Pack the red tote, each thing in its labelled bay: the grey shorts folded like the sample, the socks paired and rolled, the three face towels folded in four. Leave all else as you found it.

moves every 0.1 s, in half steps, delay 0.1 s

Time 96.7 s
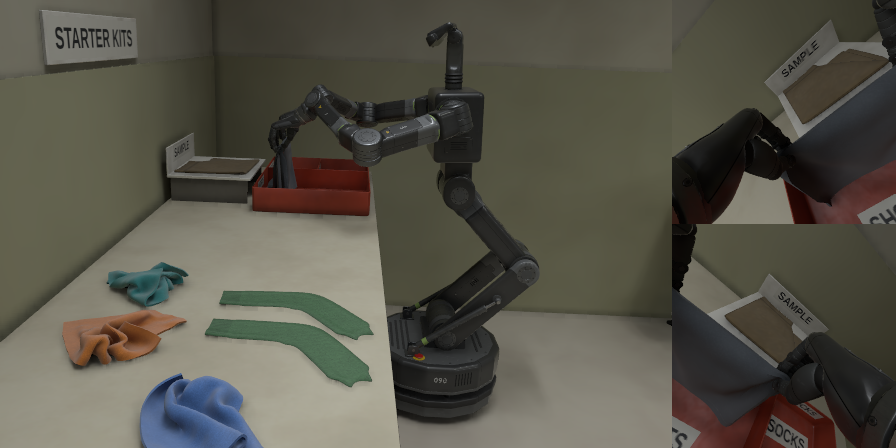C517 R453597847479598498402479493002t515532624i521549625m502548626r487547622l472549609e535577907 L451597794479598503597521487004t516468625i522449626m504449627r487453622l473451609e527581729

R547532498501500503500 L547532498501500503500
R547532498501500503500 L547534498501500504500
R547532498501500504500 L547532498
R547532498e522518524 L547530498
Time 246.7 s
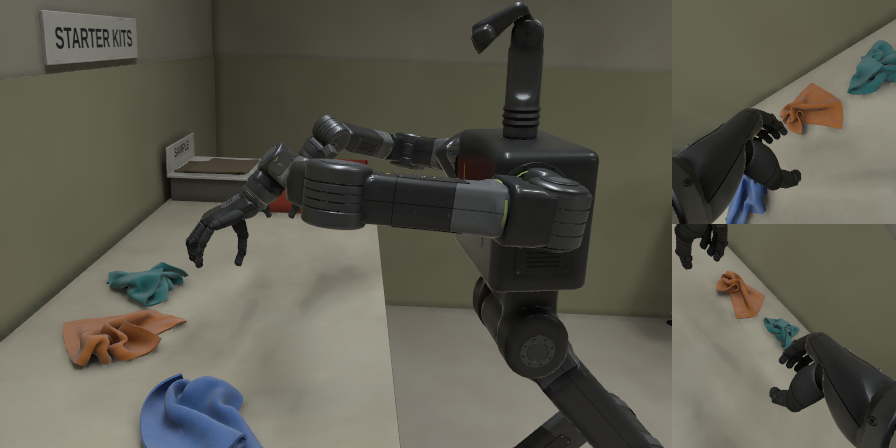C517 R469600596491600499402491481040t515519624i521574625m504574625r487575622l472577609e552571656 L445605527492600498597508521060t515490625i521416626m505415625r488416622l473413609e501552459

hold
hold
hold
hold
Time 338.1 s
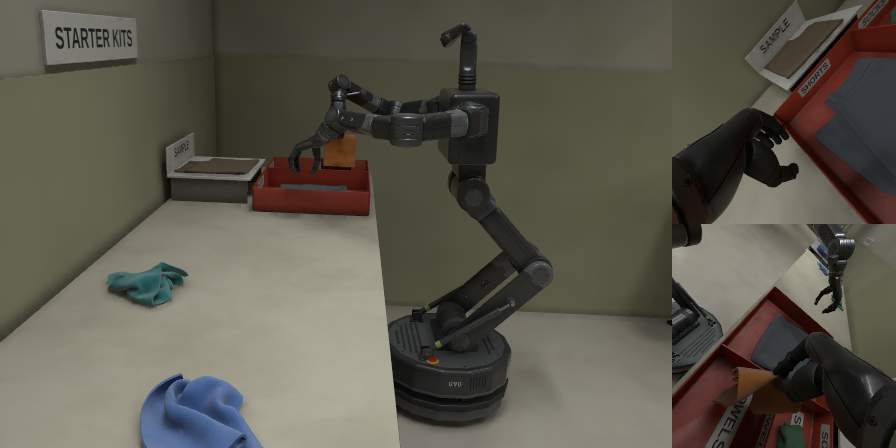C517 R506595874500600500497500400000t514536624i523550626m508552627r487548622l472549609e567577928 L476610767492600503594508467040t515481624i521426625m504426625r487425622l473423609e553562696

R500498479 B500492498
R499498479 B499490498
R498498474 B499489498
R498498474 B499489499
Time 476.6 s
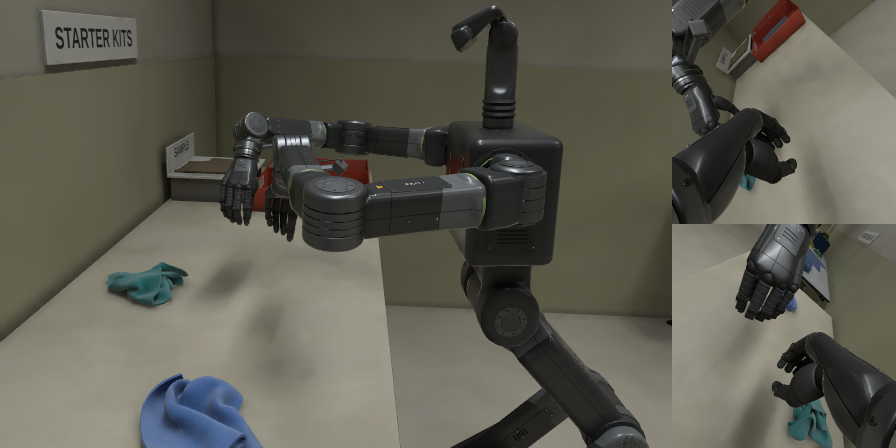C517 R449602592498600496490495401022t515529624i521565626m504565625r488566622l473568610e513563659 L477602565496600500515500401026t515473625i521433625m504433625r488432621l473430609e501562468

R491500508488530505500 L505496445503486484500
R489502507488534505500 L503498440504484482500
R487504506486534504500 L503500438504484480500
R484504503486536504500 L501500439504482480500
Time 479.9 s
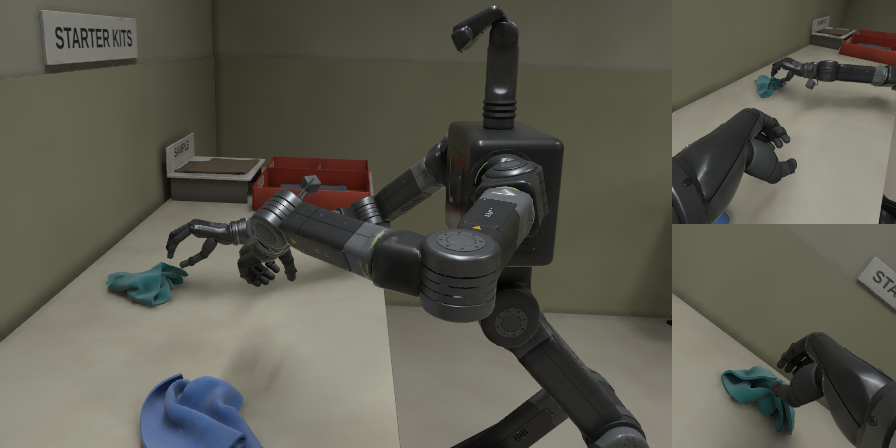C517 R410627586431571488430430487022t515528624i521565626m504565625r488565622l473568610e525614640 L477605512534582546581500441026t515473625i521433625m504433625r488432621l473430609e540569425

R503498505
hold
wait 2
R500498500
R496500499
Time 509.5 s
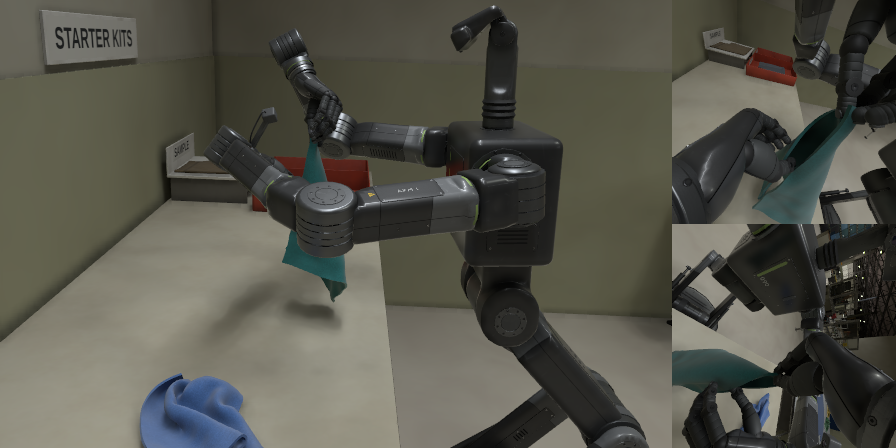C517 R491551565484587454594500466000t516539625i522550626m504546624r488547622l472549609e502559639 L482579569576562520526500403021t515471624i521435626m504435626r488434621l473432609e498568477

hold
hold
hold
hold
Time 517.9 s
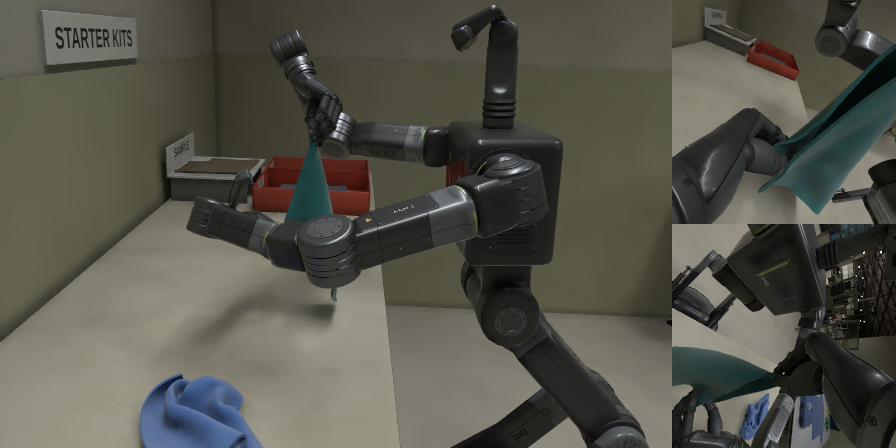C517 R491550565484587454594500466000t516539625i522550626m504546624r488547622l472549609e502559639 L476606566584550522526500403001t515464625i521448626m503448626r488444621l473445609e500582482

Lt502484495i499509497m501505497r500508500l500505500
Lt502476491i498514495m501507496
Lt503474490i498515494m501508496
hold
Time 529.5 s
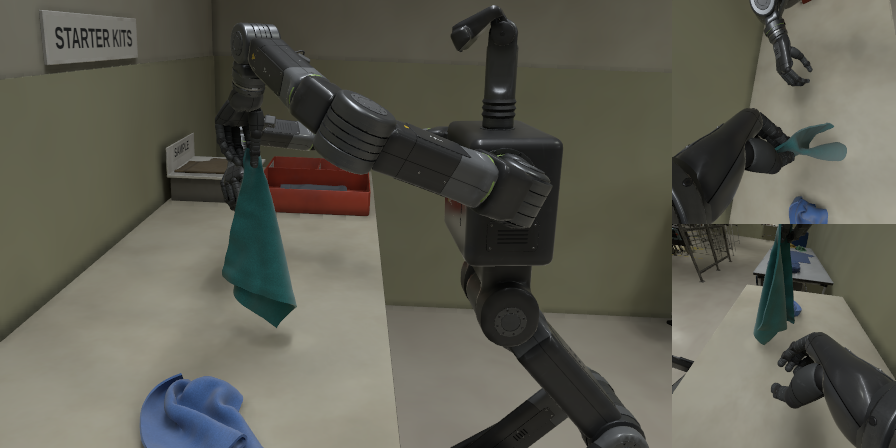C517 R456596593548586483470498405027t515526624i521568625m504567625r488568621l473570609e509565653 L460557534514597478554474420000t516462625i525449626m505449627r488453621l473451609e507531466

R491512501486528479500e508522509
R491512501488528479500
R491514501488528479500
R492512499490526480500
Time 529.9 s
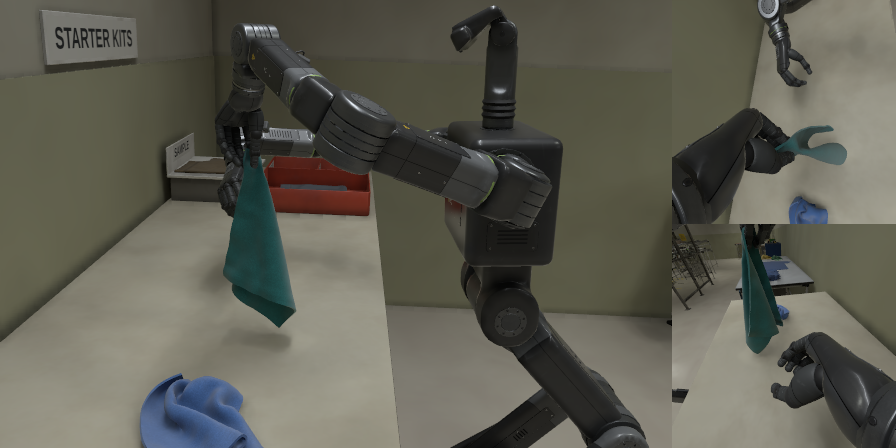C517 R454598593555577467452496412027t515526624i521568625m504567625r488568621l473570609e511568655 L460557534514597478554474420000t516462625i525449626m505449627r488453621l473451609e507531466

R492510498489524482500
R493510496491522482500
R495510496492520485500
R497508497494518487500
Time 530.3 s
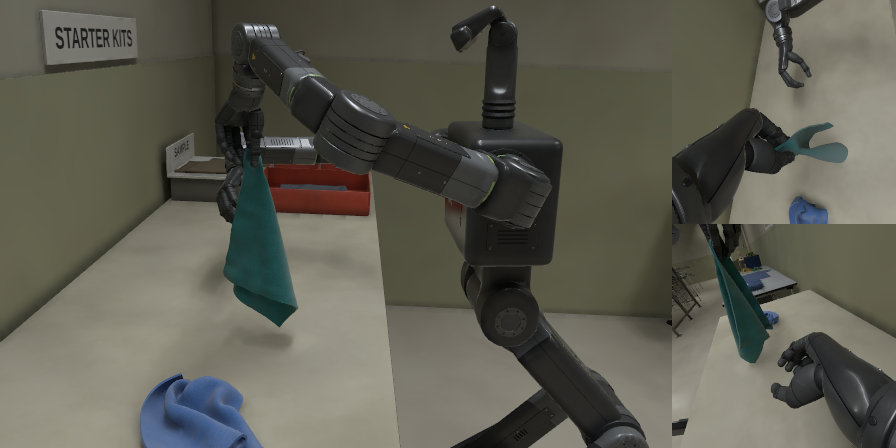C517 R452600592557567452438497421027t515526624i521568625m504567625r488568621l473570609e513572656 L460557535514597478554474420000t516462625i525449626m505449627r488453621l473451609e507531466

R497506497493514489500
R499504496494512492500
R499504496496510492500
R501502498497508495500
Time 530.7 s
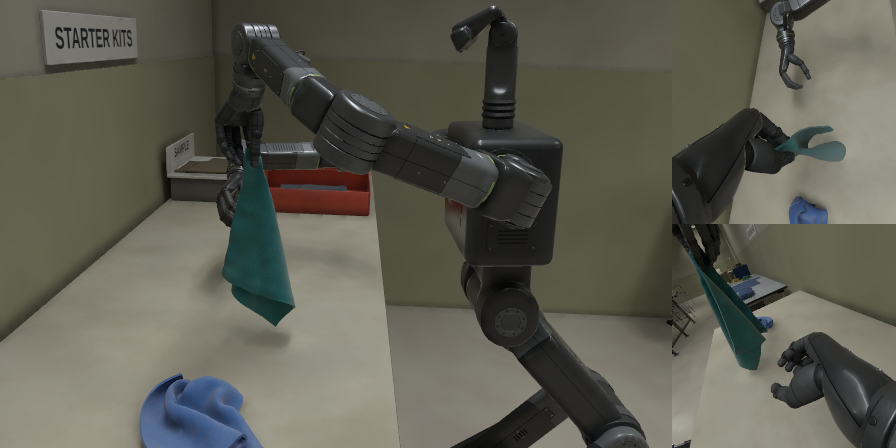C517 R451602592557560444430499428027t515526624i521568625m504567625r488568621l473570609e514575658 L460557535514597478554474420000t516462625i525449626m505449627r488453621l473451609e507531466

R501500498
hold
hold
R503498499500500500500
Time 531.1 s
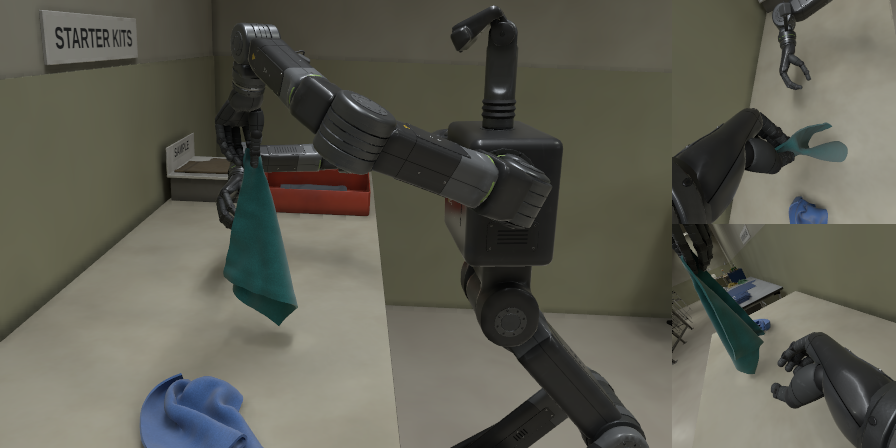C517 R451602591557558441428500431027t515526624i521568625m504567625r488568621l473570609e515576658 L460557535514597478554474420000t516462625i525449626m505449627r488453621l473451609e507531466

hold
hold
hold
hold
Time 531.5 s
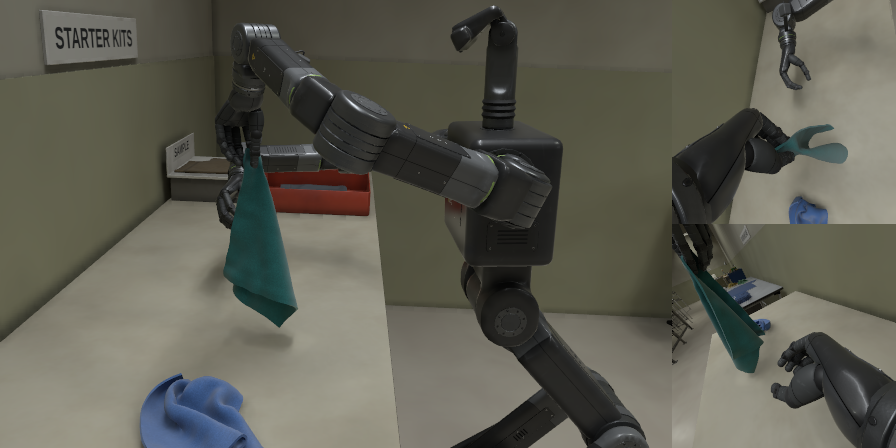C517 R451602591557558441428500431027t515526624i521568625m504567625r488568621l473570609e515576658 L460557535514597478554474420000t516462625i525449626m505449627r488453621l473451609e507531466

hold
hold
hold
hold
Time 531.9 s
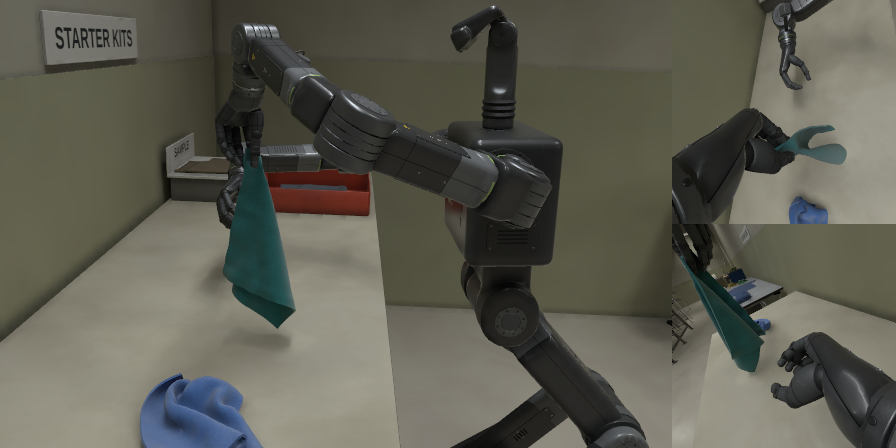C517 R451602591557558441428500431027t515526624i521568625m504567625r488568621l473570609e515576658 L460557535514597478554474420000t516462625i525449626m505449627r488453621l473451609e507531466

hold
hold
hold
hold
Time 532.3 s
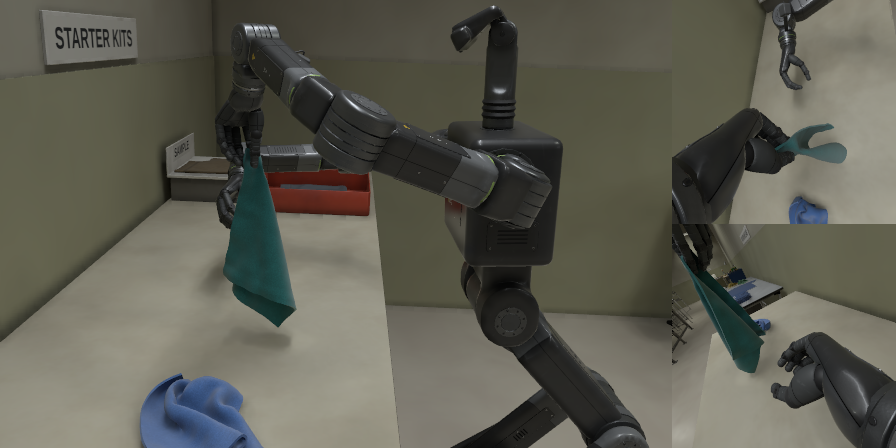C517 R451602591557558441428500431027t515526624i521568625m504567625r488568621l473570609e515576658 L460557535514597478554474420000t516462625i525449626m505449627r488453621l473451609e507531466

hold
hold
hold
hold
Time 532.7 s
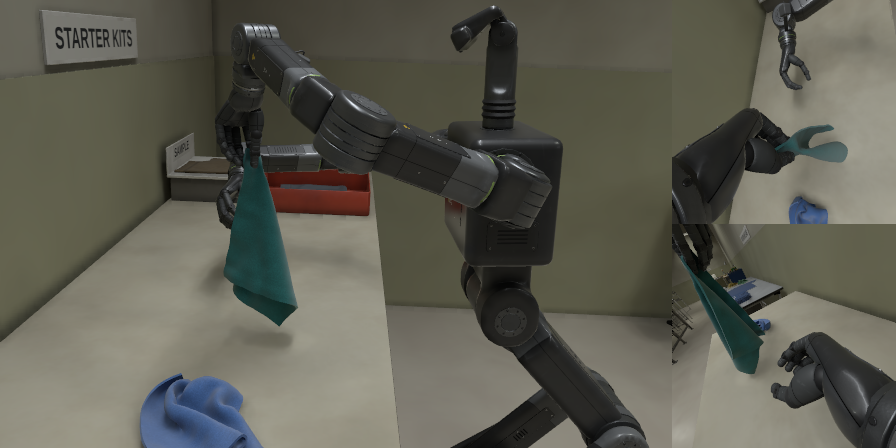C517 R451602591557558441428500431027t515526624i521568625m504567625r488568621l473570609e515576658 L460557535514597478554474420000t516462625i525449626m505449627r488453621l473451609e507531466

hold
hold
R503498497500502500500t500499500i500501500m500501500r500501500l500501500 L503498499500498500500
R505498497498504499500 L503498499500496500500
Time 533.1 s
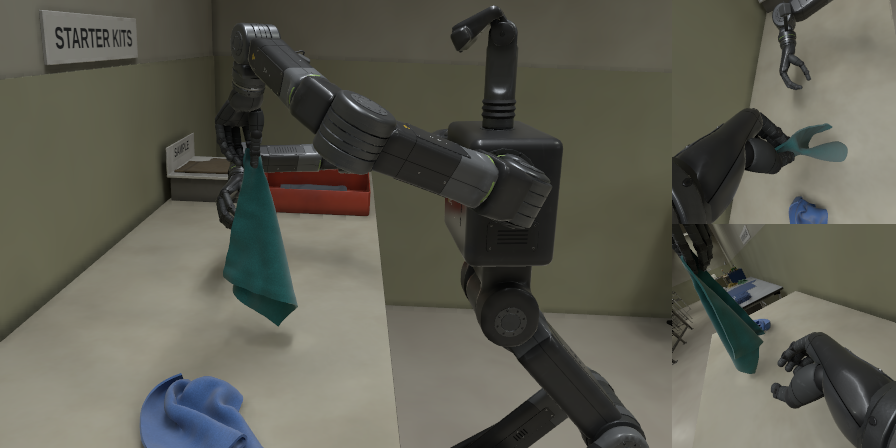C517 R451602591557558441428500431027t515526624i521568625m504567625r488568621l473570609e515576658 L460557535514597478554474420000t516462625i525449626m505449627r488453621l473451609e507531466

R507498498498508499500 L503498499500494500500
R506498500498510499500 L503496497499492502500
R509498499500510500500 L503496497499490502500e505490497
R509498499498512499500 L503496497501488503500
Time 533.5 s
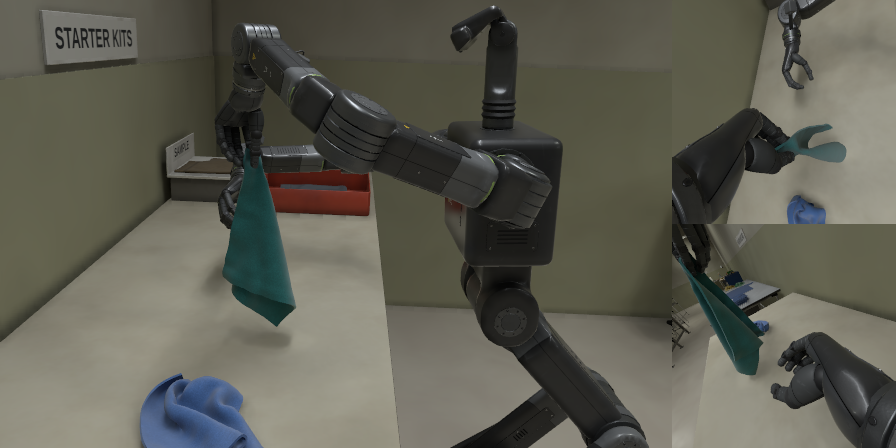C517 R452603591554557438425500434029t515525624i521568625m504568625r488569621l473571609e517576661 L460557535515597479556474422000t516462625i525449626m505449627r488453621l473451609e507531466

R509498497498514499500 L503496497502488501500
R509500499498516499500 L503498497502486501500
R509500497498516499500 L503496497500484500500
R512500495498518499500e527494528 L505496497500482500500
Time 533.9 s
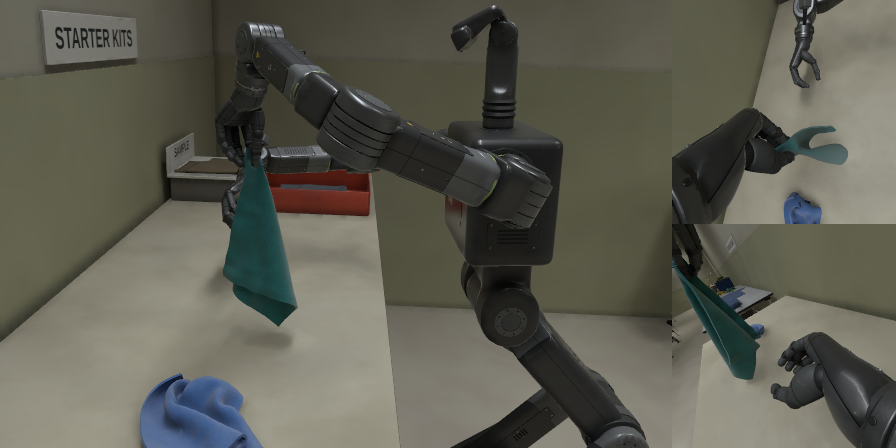C517 R453603591549556433420500440029t515525624i521568625m504568625r488569621l473571609e521577665 L460557534516597481563475426000t516462625i525449626m505449627r488453621l473451609e508530464

R515498494496520499500 L505494497500482500500
R516498495496522499500 L505496497500482500500
R517500493496524499500 L505496497499478502500
R515500492497524497500 L505496497499476502500
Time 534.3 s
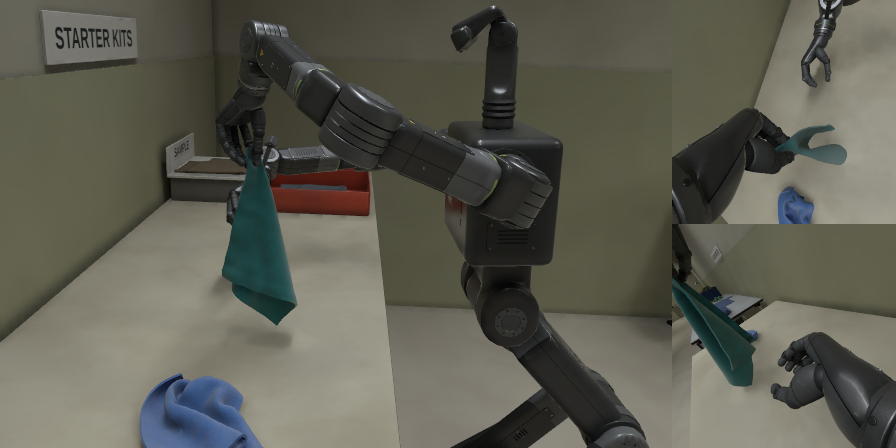C517 R455603590541554426413499451029t515525624i521568625m504568625r488569621l473571609e526576670 L461556534518597483571475434000t516462625i525449626m505449627r488453621l473451609e509529464

R516502490497526497500 L506496496501476503500
R516500490496528499500 L504494495502476501500
R519500487496528499500 L504494495500474500500
R517500487496528499500 L506494496500474500500
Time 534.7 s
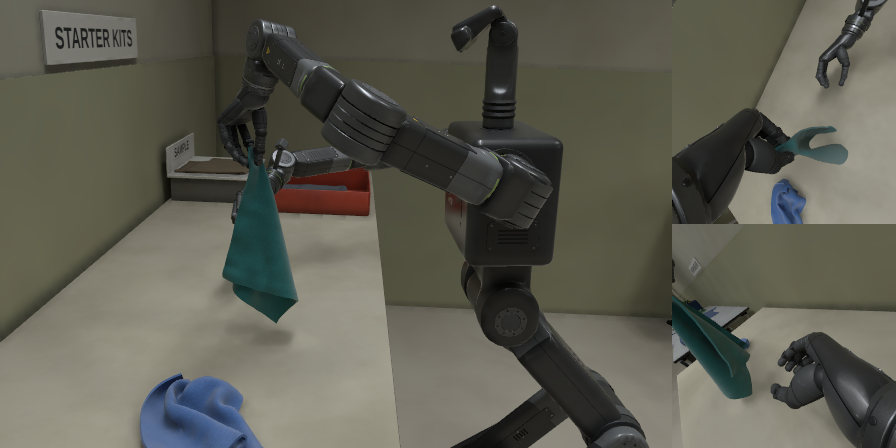C517 R457603588528552419406500467029t515525624i521568625m504568625r488569621l473571609e533575676 L461556534520597486581476446000t515462625i525449626m505449627r488453621l473451609e510527463

R517500487498528499500 L507496498499474502500e508484501
R517502487498528499500 L506496496501476503500
R516500484498526499500 L506494496501476503500
R514500483498524499500e498438506 L504496495500478500500
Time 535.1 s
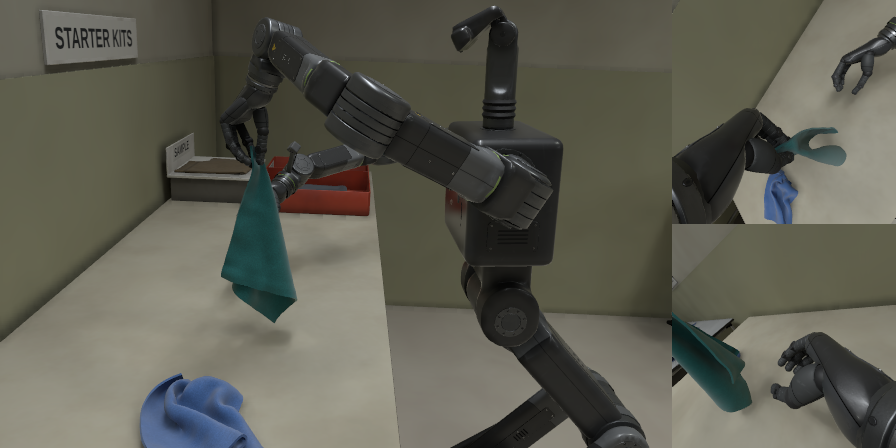C517 R459604586513550415401500485029t515525624i521568625m504568625r488569621l473571609e537571679 L462555534521597489589476461000t515461625i525449626m505449627r488453621l473451609e511525463

R516498482498518499500e494450500 L503496497500482500500
R518498485498512499500e507496504 L503496497500486500500
R512500489498512499500e515544505 L505496497500488500500
R506500494500514500500 L505496497500488500500
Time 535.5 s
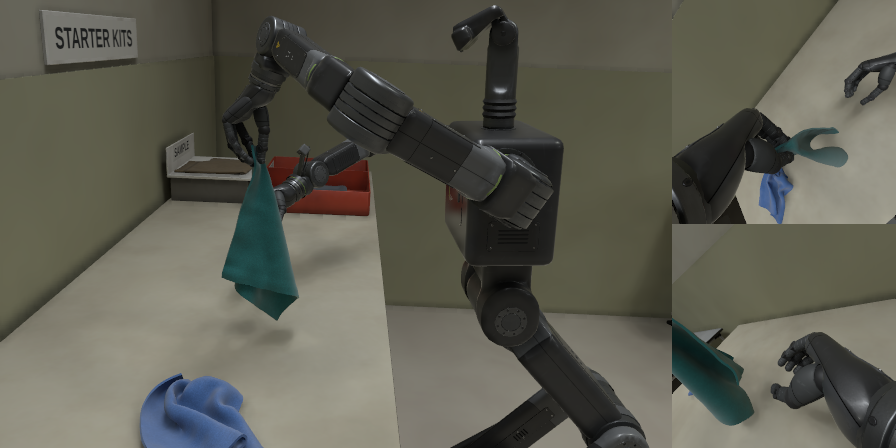C517 R461604583503549413400500497029t515525624i521568625m504568625r488569621l473571609e538564680 L462555534522597492593476472000t515461625i525449626m505448627r488453621l473451609e512523463

R504498493500516500500 L504496499500488500500
R509498486500518500500 L503496497499486502500
R510500482500520500500 L503498497499482502500
R513502479499520502500 L504498495502482501500
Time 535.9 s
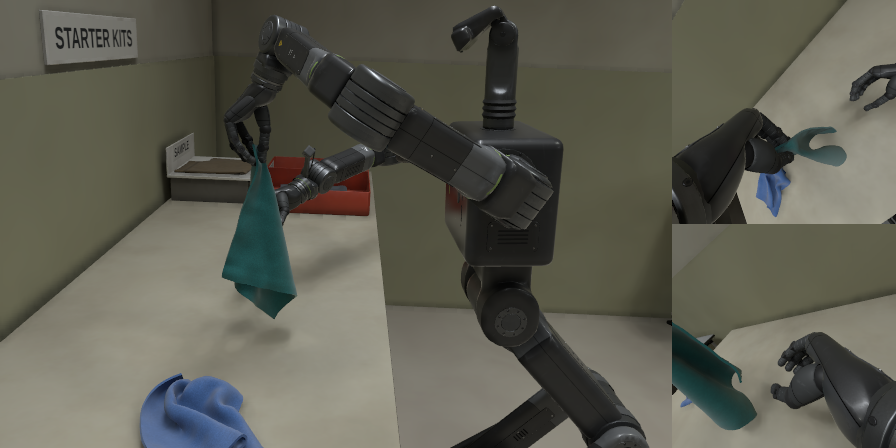C517 R462604582494549413400500507029t515525624i521568625m504568625r488569621l473571609e541574681 L463555534523597494595477480000t515461625i525449626m505448627r488453621l473451609e512522464

R510500482497520501500 L505496497502482501500
R510500482497518501500 L506496496500484500500
R509498484498518499500 L505496497499484502500
R509498484500516500500 L505496497500486500500
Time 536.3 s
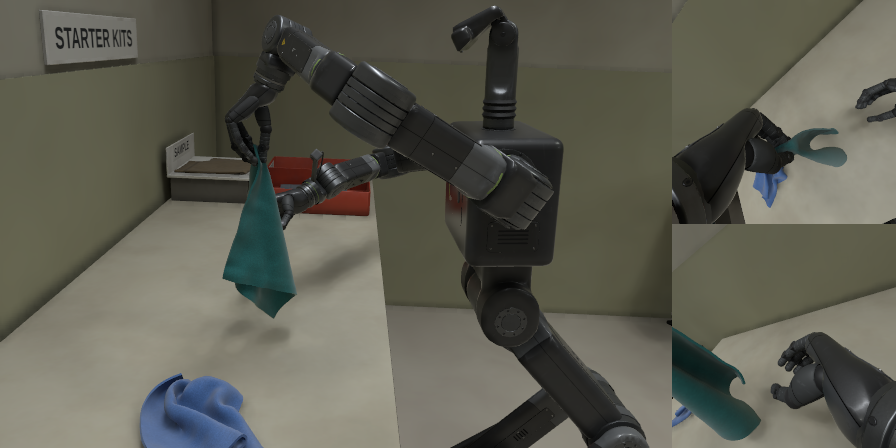C517 R463605578483548414402500520029t515525624i521568625m504568625r488569621l473571609e542583679 L463555533523597497597477491000t515461625i525449626m505448627r488453621l473451609e513521464

R509498486500514500500 L503496497500488500500
R509498486499510502500 L503496497500490500500
R508500490499508502500 L503496497500492500500
R506498489498508499500 L505496497500492500500
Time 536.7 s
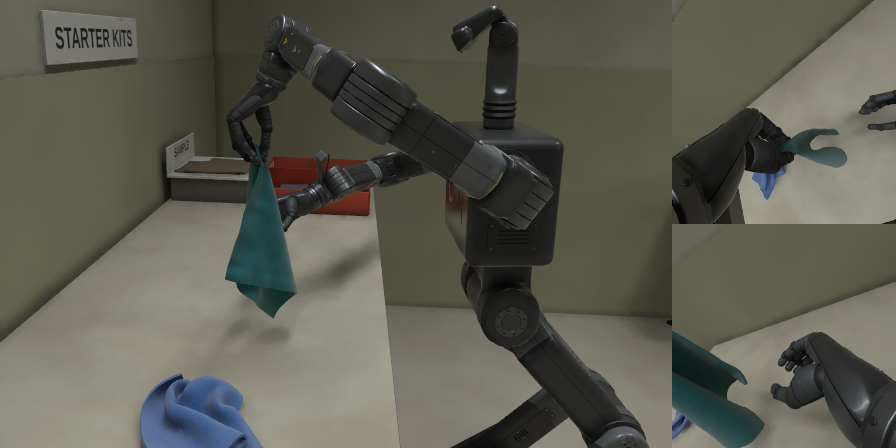C517 R464605576475548416404500529029t515525624i521568625m504568625r488569621l473571609e541588677 L464554533523597499597477499000t515461625i525449626m505448627r488453621l473451609e513521465

R504498493500506500500 L503498497500494500500
R504498495500504500500 L503498499
hold
hold
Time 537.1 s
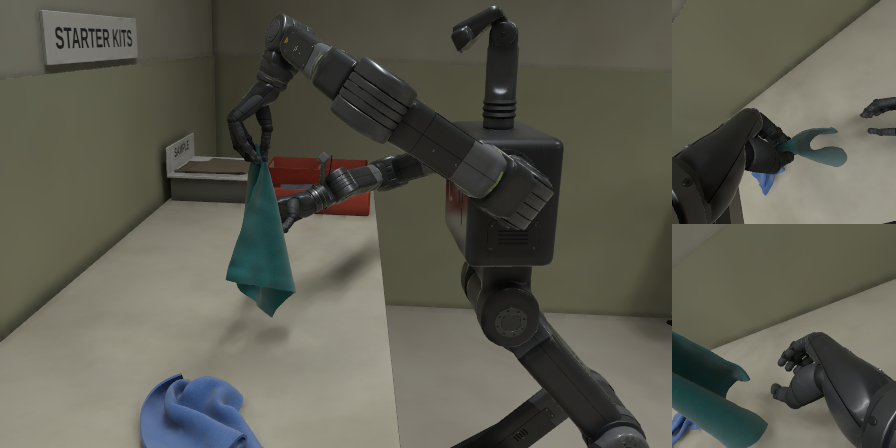C517 R465605575471547417405500533029t515525624i521568625m504568625r488569621l473571609e540591675 L464554533523597500597477503000t515461625i525449626m505448627r488453621l473451609e513520465

hold
hold
hold
R503498497
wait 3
R499498491499498502500
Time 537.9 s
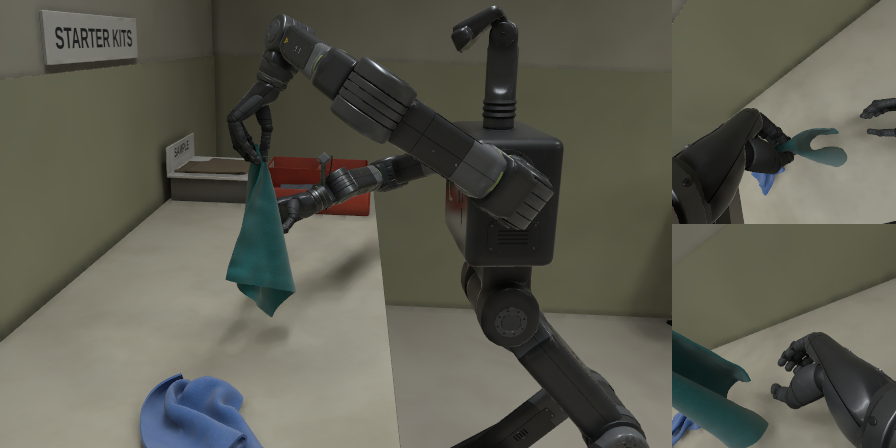C517 R465605575471547417406500533029t515525624i521568625m504568625r488569621l473571609e540591675 L464554533523597500597477503000t515461625i525449626m505448627r488453621l473451609e513520465

R494498479497496501500
R490500465496492501500
R487500456493490502500
R485502449492486504500
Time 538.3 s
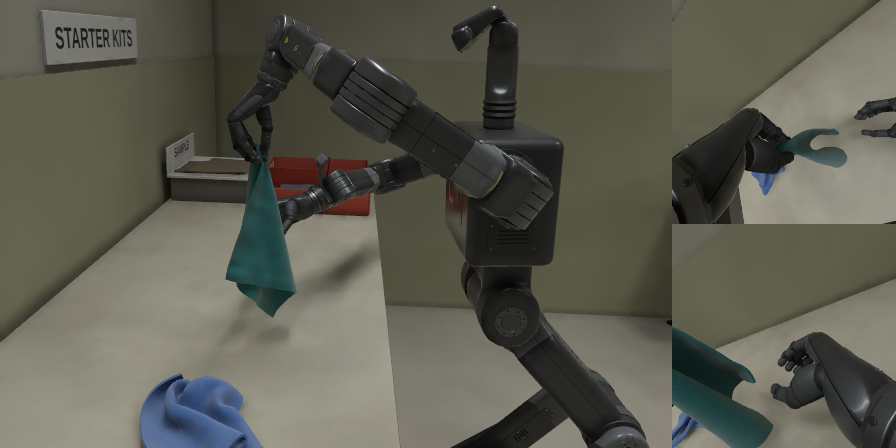C517 R464605570474545415404501530029t515525624i521568625m504568625r488569621l473571609e538592673 L464554533523597500597477503000t515461625i525449626m505448627r488453621l473451609e513520465

R484504446492488504500
R486502447495492503500e467514464
R486502445
R486502447
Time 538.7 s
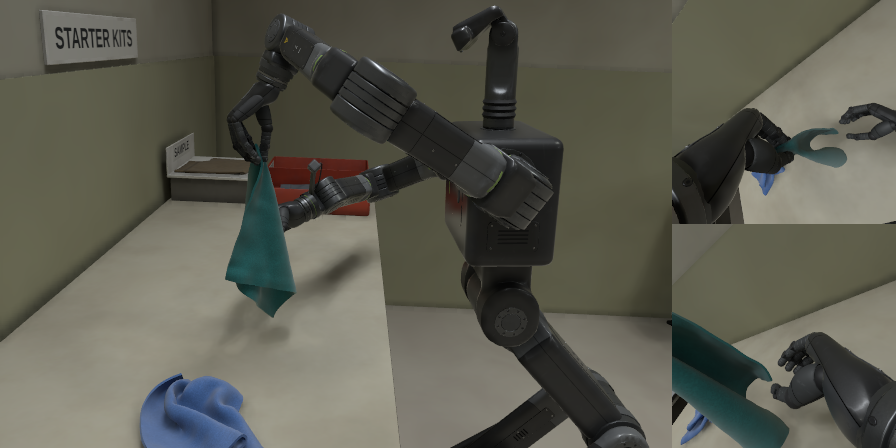C517 R461606562479541411403500523029t515525624i521568625m504568625r488569621l473571609e533596667 L464554533523597500597477503000t515461625i525449626m505448627r488453621l473451609e513520465

R487506449
R490504459
R495502471500500500500
R499500485
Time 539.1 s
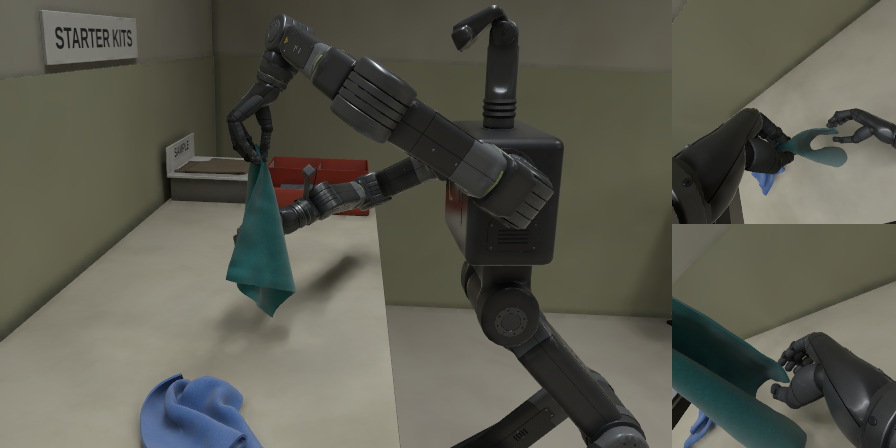C517 R458607551479541411403500523029t515525624i521568625m504568625r488569621l473571609e527600659 L464554533523597500597477503000t515461625i525449626m505448627r488453621l473451609e513520465

hold
hold
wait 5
R500496500t500505500i500496500m500496500r500496500l500495500
hold
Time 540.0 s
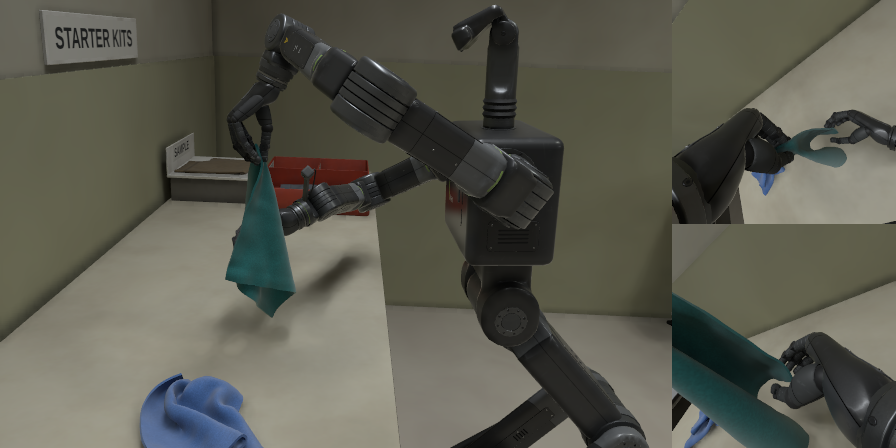C517 R458607550479541411403500523028t515525624i521568625m504568625r488569621l473571609e526600657 L464554533523597500597477503000t515461625i525449626m505448627r488453621l473451609e513520465

Rt500505500i500496500m500496500r500496500l500495500
Rt500504500i500496500m500496500r500496500l500495500
Rt500504500i500496500m500496500r500496500l500495500
Rt500504500i500496500m500496500r500496500l500495500
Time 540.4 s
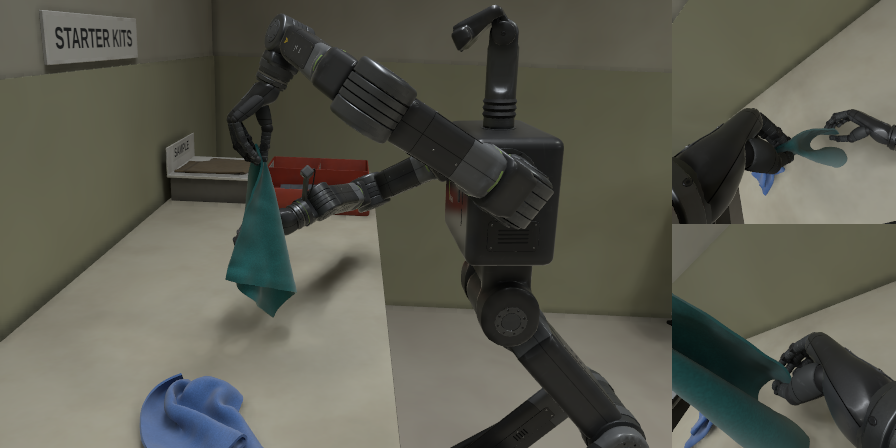C517 R458607550479541411403500523016t515531624i521563625m504562625r488563621l473564609e526600657 L464554533523597500597477503000t515461625i525449626m505448627r488453621l473451609e513520465

Rt500504500i500496500m500496500r500495500l500495500
Rt499504500i500496500m500496500r500496500l500495500
Rt499504500i500495500m500496500r500495500l500495500
Rt500504500i500495500m500495500r500495500l500495500
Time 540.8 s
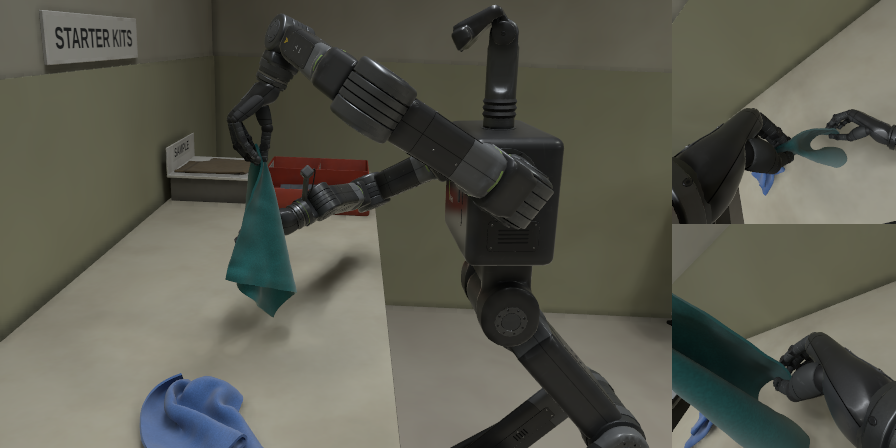C517 R458607550479541411403500523007t515536624i521558625m504557625r488557621l473557609e526600657 L464554533523597500597477503000t515461625i525449626m505448627r488453621l473451609e513520465

Rt500504500i500495500m500495500r500495500l500495500
Rt500505500i500495500m500495500r500495500l500495500
Rt500506500i500494499m500495500r500495500l500496500
Rt500507499i500493498m500495500r500495500
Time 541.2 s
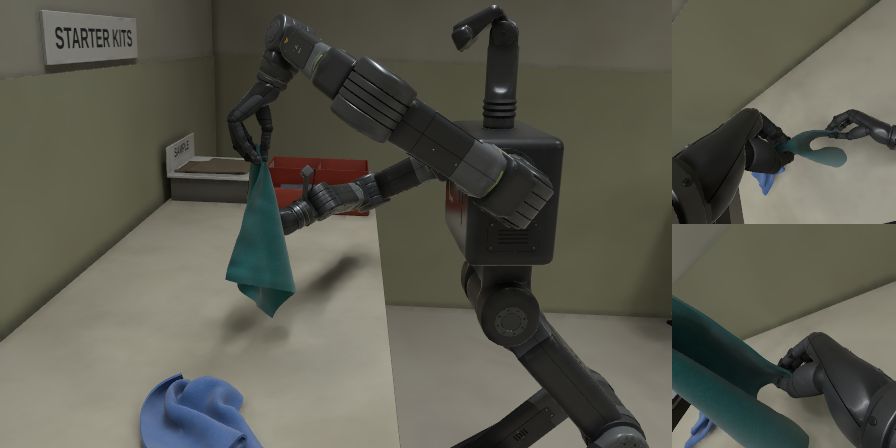C517 R458607550479541411403500523000t515538625i521554626m504552626r488551622l473551610e526600657 L464554533523597500597477503000t515461625i525449626m505448627r488453621l473451609e513520465

Ri499495498m500498499
Rt501516495i498490497m501496498
Rt502524490i498486495m501494496
Rt503526489i498485494m501493496
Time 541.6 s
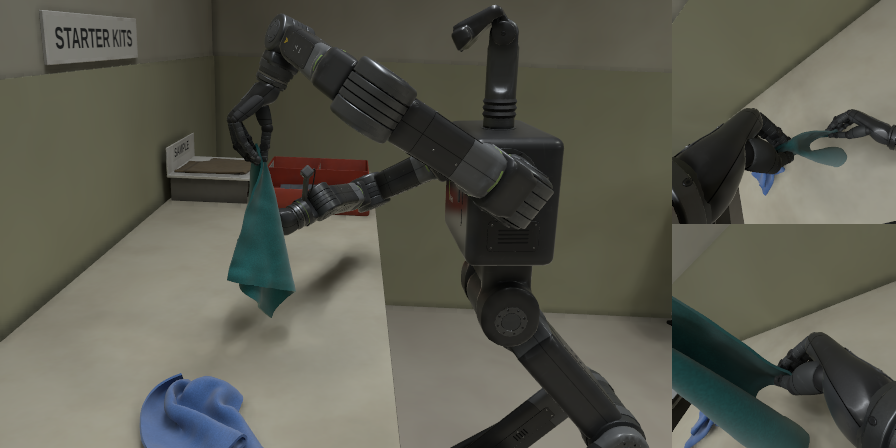C517 R458607550479541411403500523000t514539626i521553626m504551626r488547622l473549609e526600657 L464554533523597500597477503000t515461625i525449626m505448627r488453621l473451609e513520465

R501498498t503526489
Ri499486494
hold
R501498498
hold
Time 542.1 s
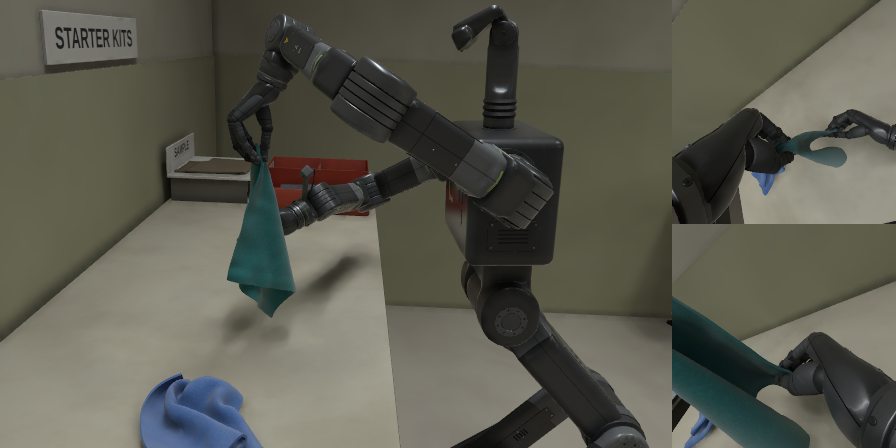C517 R457607550479541411403500523000t514540625i520552626m505551626r488547622l473549609e526600657 L464554533523597500597477503000t515461625i525449626m505448627r488453621l473451609e513520465

hold
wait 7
R501496503503500499500 L501498498501500503500
R500494506506498500500 L499500497
R498490512511498499500 L496502494
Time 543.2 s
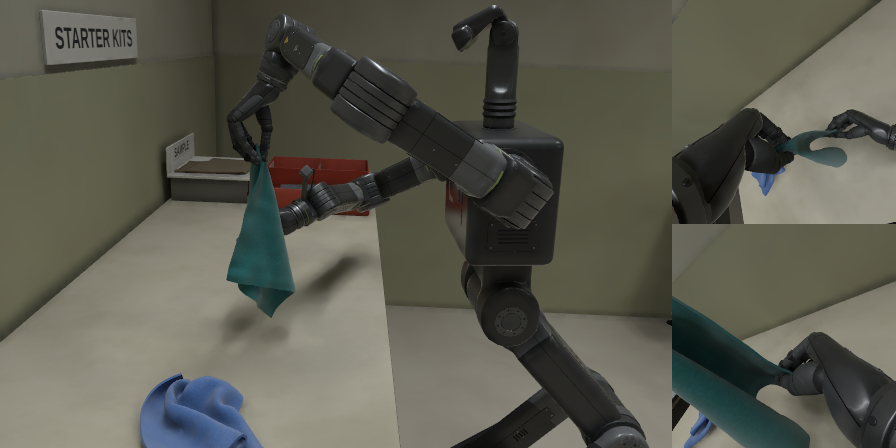C517 R457607550479542412403500523000t514540625i520552626m505551626r488547622l473549609e525600657 L464554533522598500597478503000t515461625i525449626m505448627r488453621l473451609e513520465

R495488515513498498500 L494502494499502502500
R494484519515496499500 L492504493501502504500
R493482521520496498500e482446517 L490506492500504506500
R494478525524494497500 L489508490500502506500
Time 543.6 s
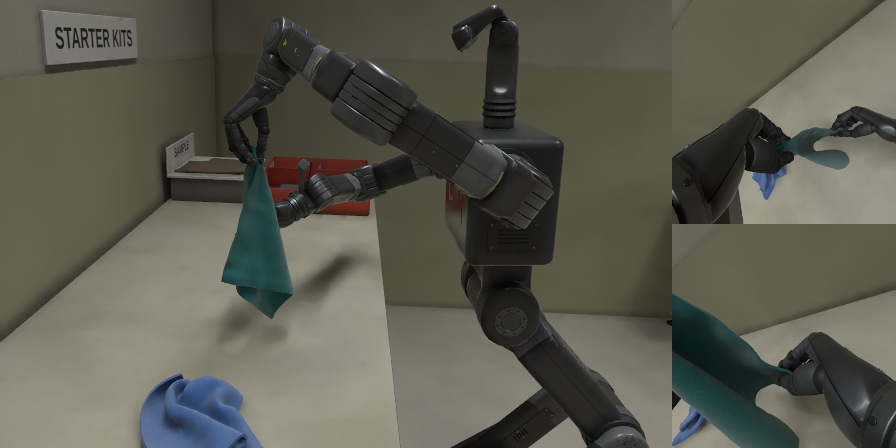C517 R456605553482549415402499521000t514540625i520552626m505552626r488547622l473549609e523595659 L462555532520598500598480502000t515461625i525449626m505448627r488453621l473451609e513521464

R493474529526494498500 L487510489500504506500
R491470533528494497500 L487512487500502506500
R491470533528494497500 L487514489500504506500e504506489
R491468533530494497500m500492496 L487514489500504506500
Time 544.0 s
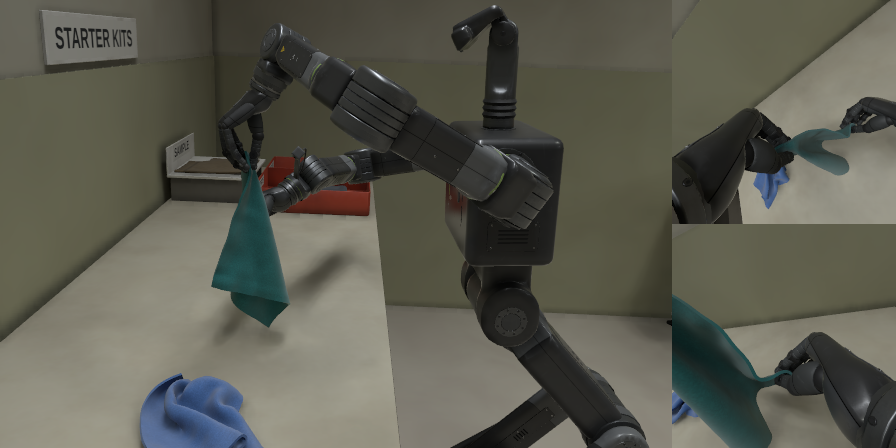C517 R454601559485564424401498517000t514540625i520552626m505552626r488547622l473549609e520583662 L459558530516599500599484500000t515461625i525449626m505448627r488453621l473451609e513523462

R491468533530492497500 L487514489500504506500
R491464533530492497500 L489516490500502506500
R491464533530494497500 L488518492500502506500
R492464531530494497500e490444497 L488518492502502507500
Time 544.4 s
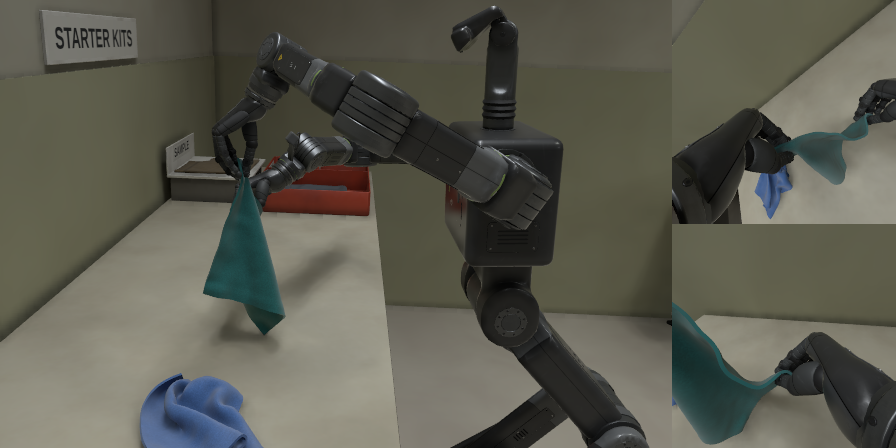C517 R453596566490577438401496512000t514540625i520553626m504551626r488547622l473549609e518572663 L456561528513599499599487498000t515461625i525449626m505448627r488453621l473451609e513524460

R493464529530494497500e489446494 L487516494502502507500
R491460527530494497500e490448492 L487518494500502506500
R494464525528494497500 L487520496501504504500
R492460525528494497500 L486518498501504504500
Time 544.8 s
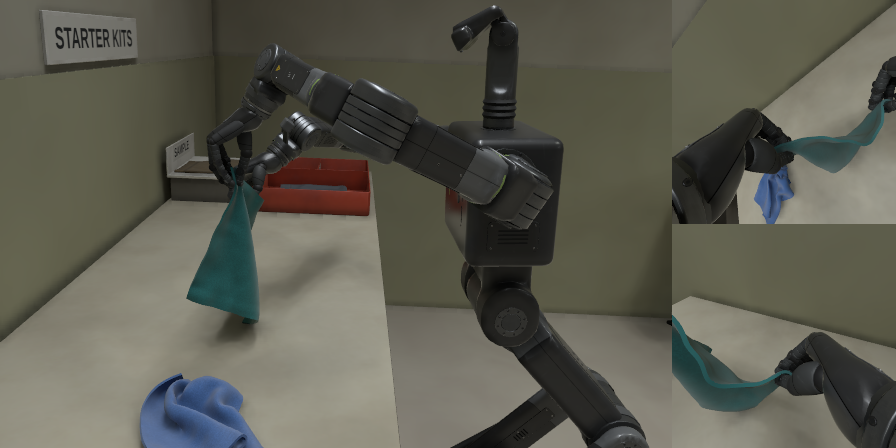C517 R451590573493588454400496507000t514540625i520553626m504551626r488547622l473549609e516562663 L453565527509600499600491496000t515461625i525449626m505448627r488453621l473451609e513527458

R492464525530494497500 L488518498501502504500
R493462523530494497500 L488518498500502506500
R493462521530492497500 L488518498500502506500
R491462520528494497500 L487518500500504506500
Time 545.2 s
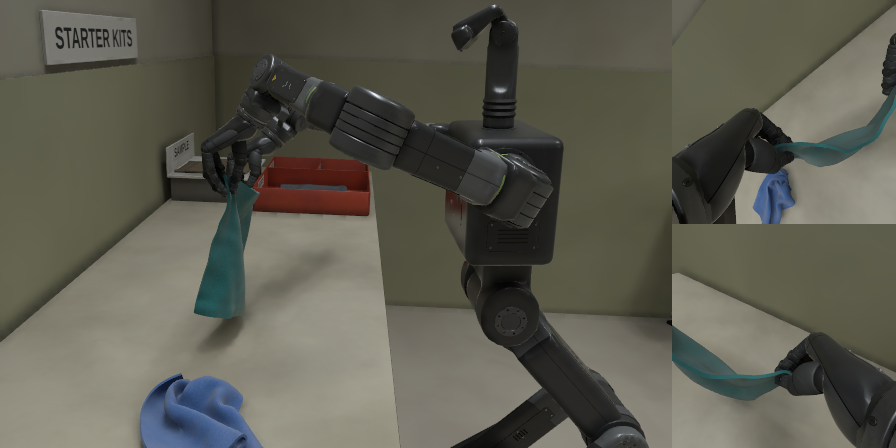C517 R449584578497596471400497502000t514541625i520553626m504552626r488547622l473549609e514554660 L450569527506600500600494494000t515461625i525449626m505448627r488453621l473451609e512529458

R493466516528494497500 L489516503500504506500
R493470515526494498500 L489516503
R494474513523494499500 L491514503501502504500
R496478511520496498500 L492510504501502504500
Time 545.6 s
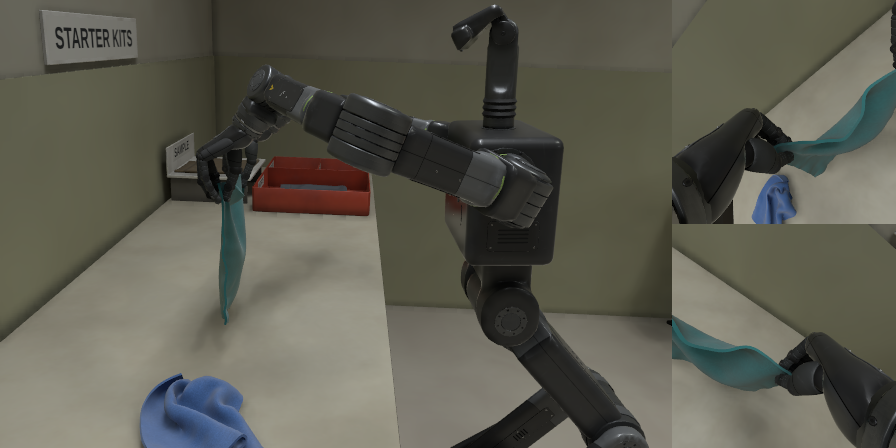C517 R447578582499599489400499498000t514541625i520553626m504552626r488547622l473549609e512548656 L447573527503600500600497492000t515461625i525449626m505448627r488453621l473451609e512531457

R498480508515498499500 L494508504
R498484506513498500500 L497506503
R499488504510498501500 L497504501499500502500
R501494503
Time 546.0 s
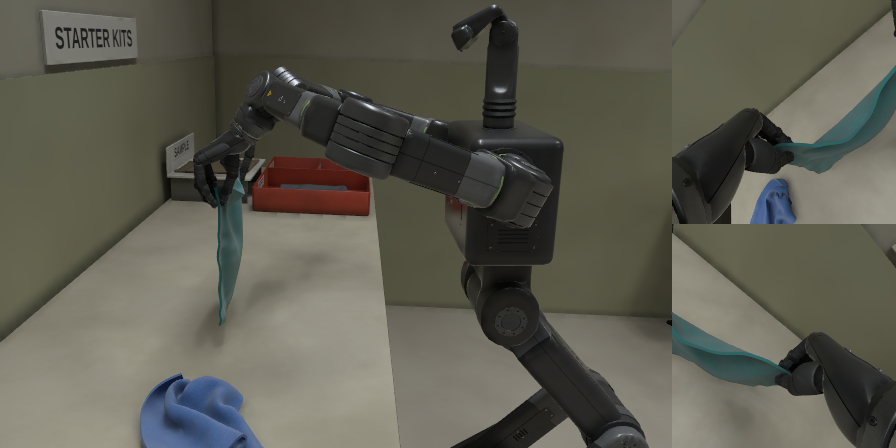C517 R446575584500600499400500496000t514541625i520553626m504552626r488547622l473549609e511544653 L445574528501600500600499491000t515461625i525449626m505448627r488453621l473451609e511532457

R502496501
hold
hold
hold
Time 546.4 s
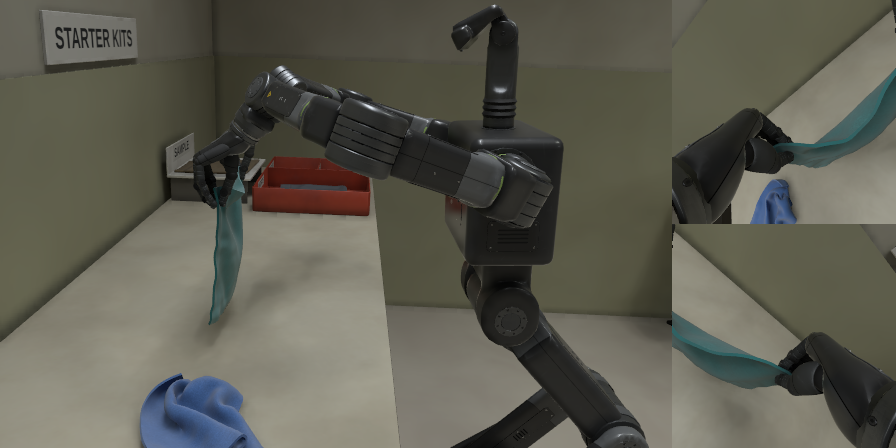C517 R446575584500600500400500495000t514541625i520553626m504552626r488547622l473549609e511543652 L445575528500600500600500491000t515461625i525449626m505448627r488453621l473451609e511532458

hold
hold
hold
hold
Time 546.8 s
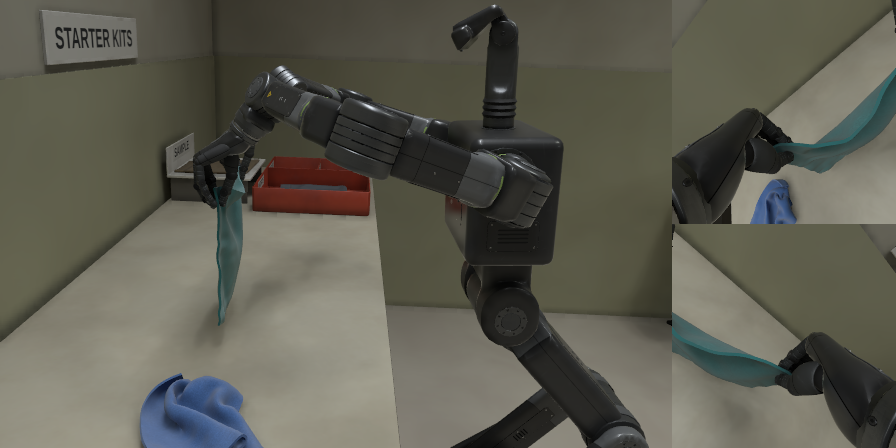C517 R446575584500600500400500495000t514541625i521553626m504552626r488547622l473549609e511543652 L445575528500600500600500491000t515461625i525449626m505448627r488453621l473451609e511532458

hold
hold
hold
hold
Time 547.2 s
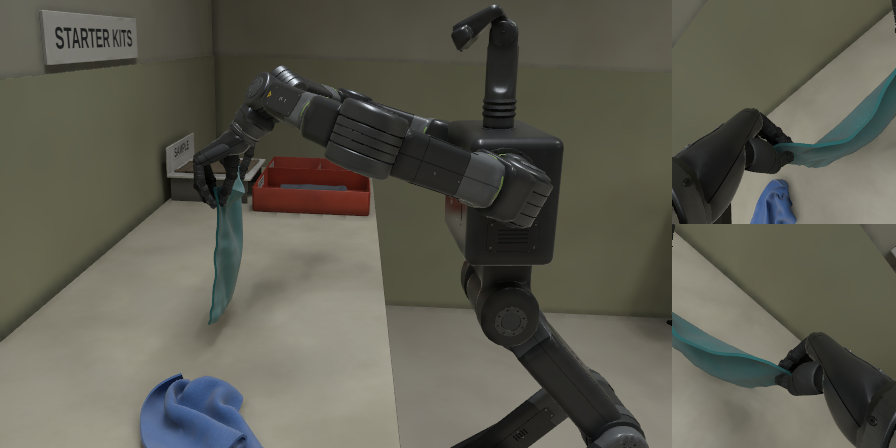C517 R446575584500600500400500495000t514541625i521553626m504552626r488547622l473549609e511543652 L445575528500600500600500491000t515461625i525449626m505448627r488453621l473451609e511532458

hold
hold
hold
hold
